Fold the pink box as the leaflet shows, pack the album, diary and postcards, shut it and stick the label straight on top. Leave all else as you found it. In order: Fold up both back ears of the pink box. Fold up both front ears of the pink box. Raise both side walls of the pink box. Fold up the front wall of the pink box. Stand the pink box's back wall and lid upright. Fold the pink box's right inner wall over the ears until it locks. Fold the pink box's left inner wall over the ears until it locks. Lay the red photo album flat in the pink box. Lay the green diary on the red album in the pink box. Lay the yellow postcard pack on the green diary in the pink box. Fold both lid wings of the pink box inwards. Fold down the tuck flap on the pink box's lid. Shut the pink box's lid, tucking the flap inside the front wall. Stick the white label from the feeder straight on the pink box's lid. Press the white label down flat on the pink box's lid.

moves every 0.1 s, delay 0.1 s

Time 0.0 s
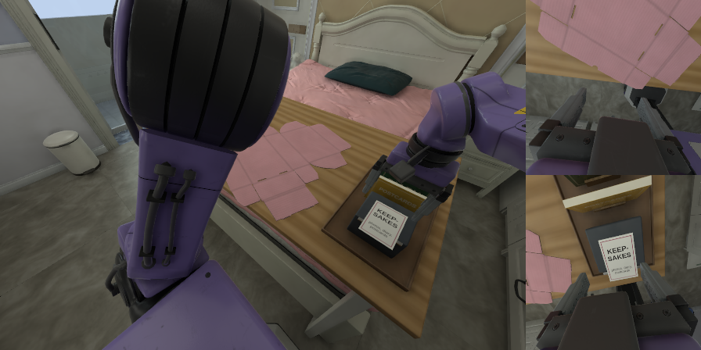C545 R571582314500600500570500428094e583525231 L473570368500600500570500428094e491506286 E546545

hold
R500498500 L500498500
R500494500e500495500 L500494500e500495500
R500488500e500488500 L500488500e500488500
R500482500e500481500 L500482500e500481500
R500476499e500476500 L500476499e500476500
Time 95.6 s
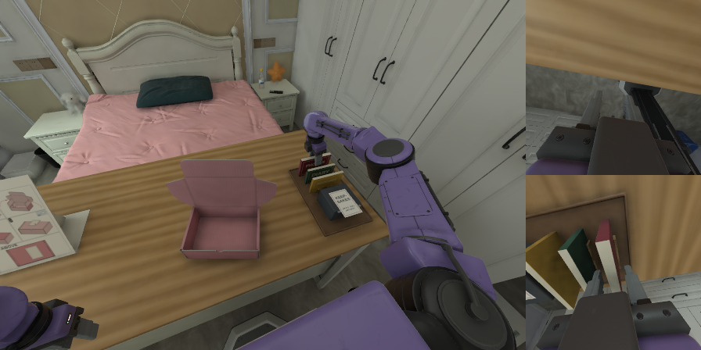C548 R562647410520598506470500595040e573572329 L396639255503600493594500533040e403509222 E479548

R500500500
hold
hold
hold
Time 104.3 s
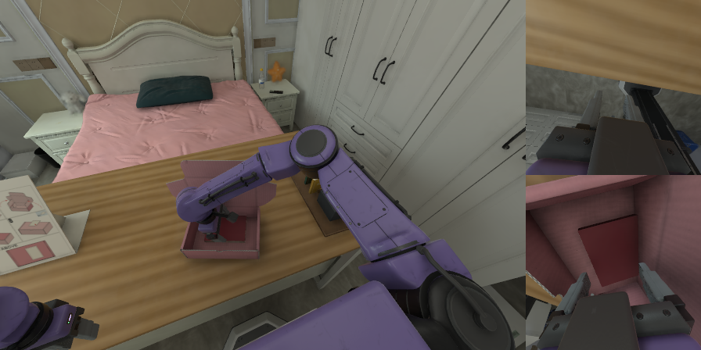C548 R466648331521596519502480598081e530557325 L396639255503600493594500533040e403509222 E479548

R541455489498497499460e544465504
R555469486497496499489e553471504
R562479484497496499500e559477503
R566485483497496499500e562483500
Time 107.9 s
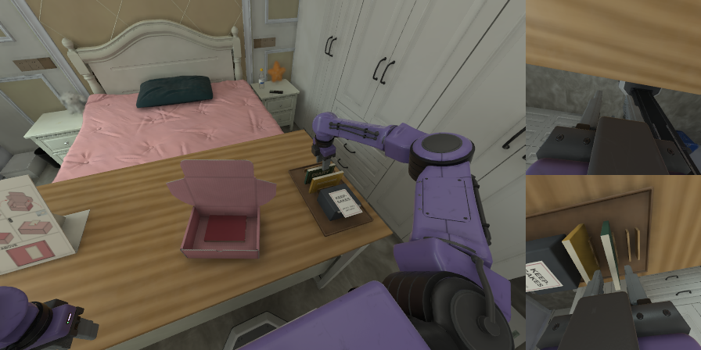C548 R566644397520598506470500595040e590564322 L396639255503600493594500533040e403509222 E479548

R500526500
R500517500
hold
hold
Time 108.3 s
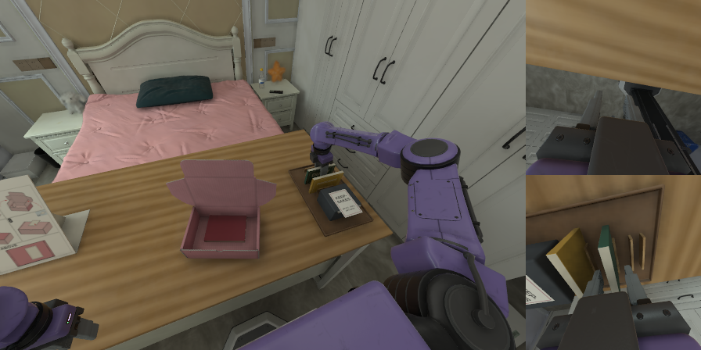C548 R566651397520598506469500595040e589567323 L396639255503600493594500533040e403509222 E479548

hold
hold
R500500500500500500460
hold
hold
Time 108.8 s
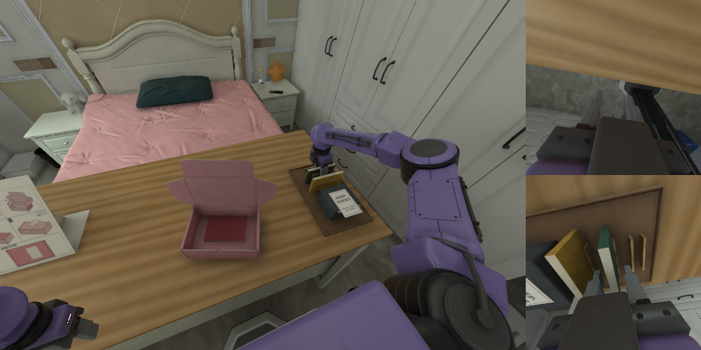C548 R566652397520598506469500595017e589567323 L396639255503600493594500533040e403509222 E479548

hold
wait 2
R500487500
R500466500
R495445498501501500500
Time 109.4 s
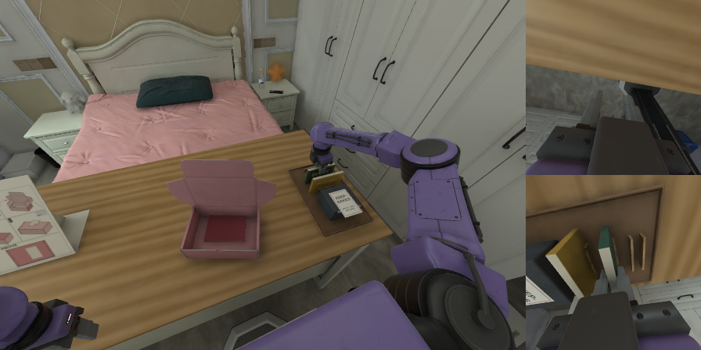C548 R566646397519598507469500595017e589566322 L396639255503600493594500533040e403509222 E479548

R488434492
R478435486502502500500e510475490
R469441479503503500500e507477492
R461447475503504500500e504478492
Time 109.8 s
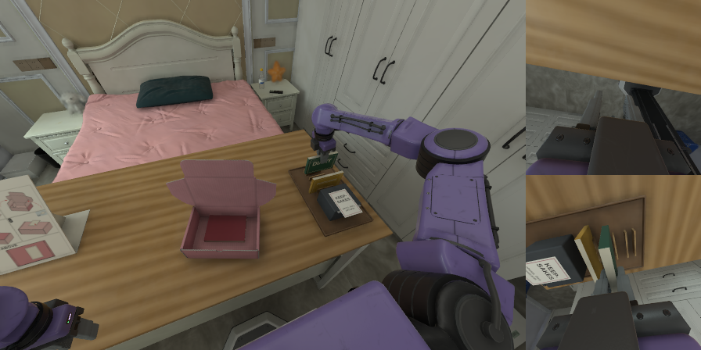C548 R560628394519598509471497596017e593558319 L396639255503600493594500533040e403509222 E479548

R457451471504504500500e501477493
R458457464504504501500e503480492
R463466454504504501500
R470478443504505501500
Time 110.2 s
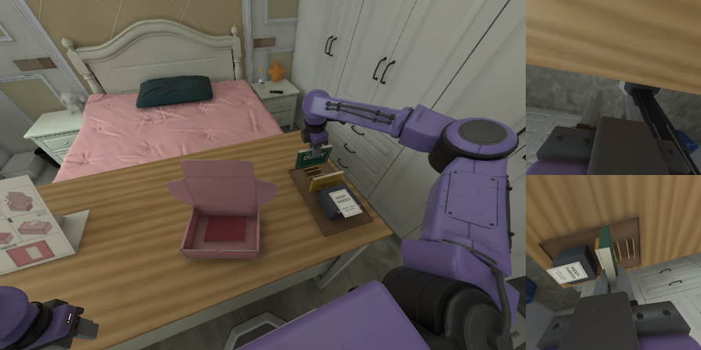C548 R546612381519597514476491597017e595551316 L396639255503600493594500533040e403509222 E479548

R479489436504505501500
R485498431504504500500
R488502430504504500500
R488504429504504500500e519503484
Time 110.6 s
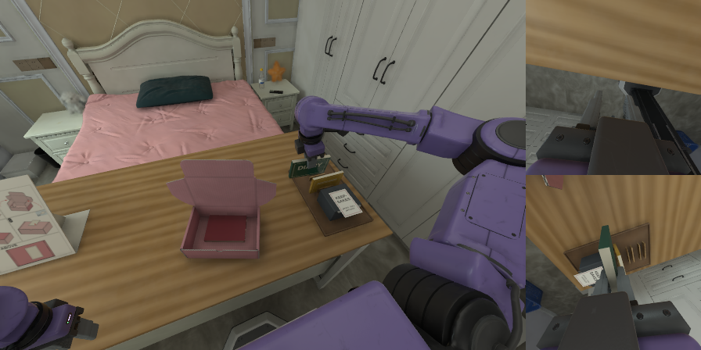C548 R540611362519596518480486597017e602548309 L396639255503600493594500533040e403509222 E479548

R488504429504504501500
R486505429504504501500
R483505431504505501500
R474508440504505500500
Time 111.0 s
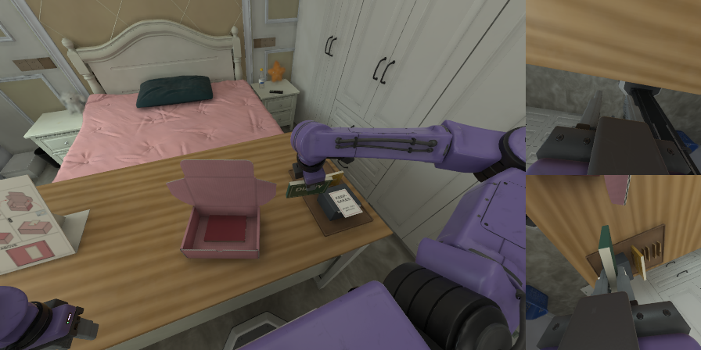C548 R536612339519596523485480597017e606548305 L396639255503600493594500533040e403509222 E479548

R459510457504505500500e459469521
R445513476505505500500e438466531
R435515492505504501500
R430516502505504502500
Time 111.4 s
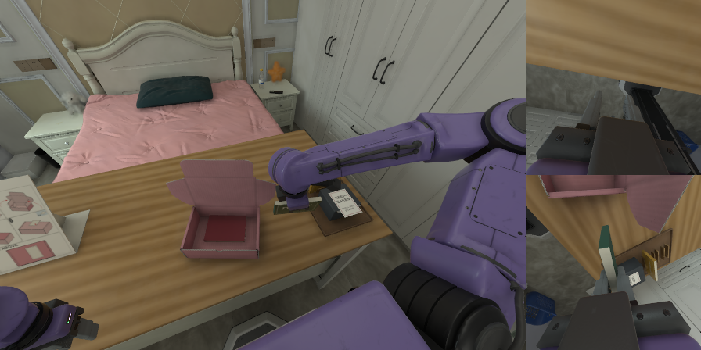C548 R521616329521594527491475596017e589538314 L396639255502600493594500533040e403509222 E479548

R429516506504504502500e419489525
R429516506504504502500e420497520
R429516506505503502500e422503514
R429516507505503502500e424507508
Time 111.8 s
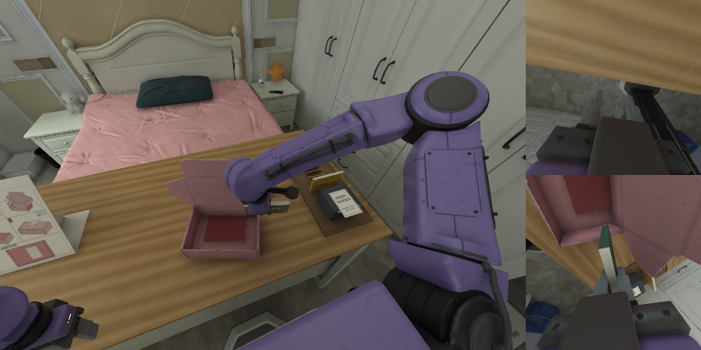C548 R498621331522593530496470595017e562535321 L396639255502600493594500533040e403509222 E479548

R428516507505503502500e427512503
R428516508505504502500e429516498
R429516507505503502500e431520494
R441513506505503502500e445518492
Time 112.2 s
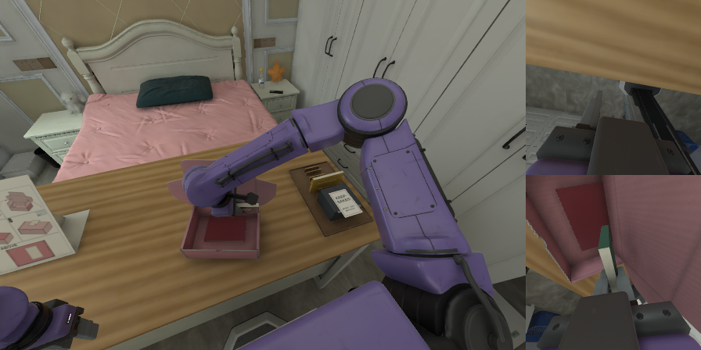C548 R475626334523591534500465594017e538539321 L396639255502600493594500533040e403509222 E479548

R463508503
R483503501
hold
hold
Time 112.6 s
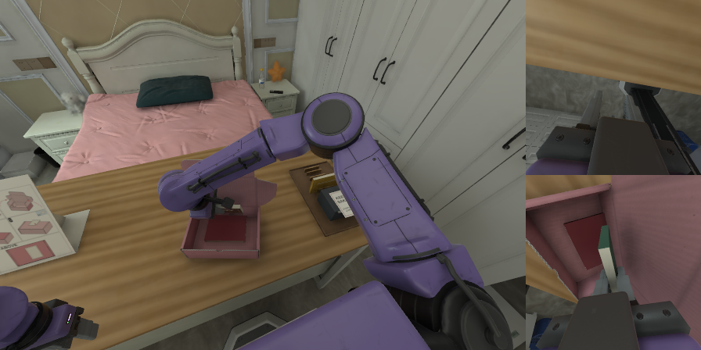C548 R466628335522591536502462593017e530542320 L396639255503600493594500533040e404509222 E479548

hold
hold
hold
R500515504
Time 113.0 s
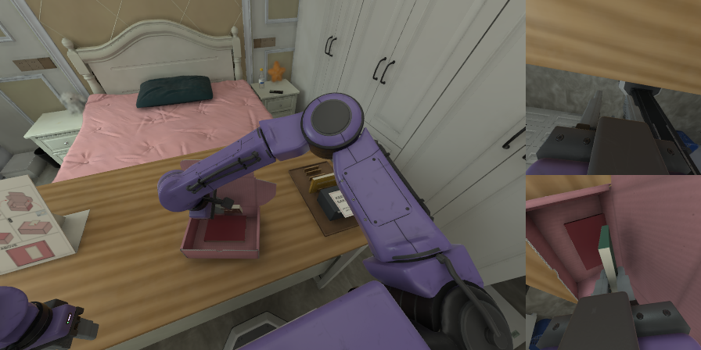C548 R466628335522591536502462593017e530542320 L396639255503600493594500533040e403509222 E479548

R500530508
R500543511e492529508
R500545512e492529507
R500536509e494525506
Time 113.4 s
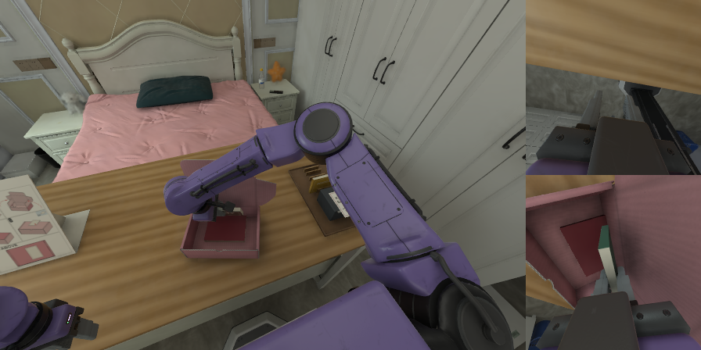C548 R465641338522591536502463593017e527550321 L396639255503600493594500533040e403509222 E479548

R500525506
R500515503
R501511502500500500522
R501506501
